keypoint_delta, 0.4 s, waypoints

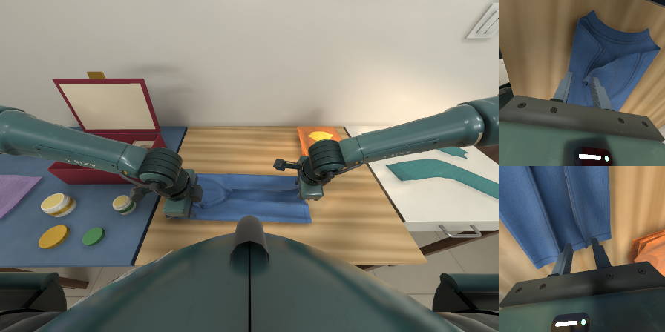R 160 446 294, 2 96 27, 4 -27 96, 36. L -162 441 231, 0 99 14, 2 -14 99, 36. Base. Head 0 49. Camera 1288, 0 75 66, 100 0 0

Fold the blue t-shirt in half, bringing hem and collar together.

R501458523481498455515520452 L486468511514510465483495469
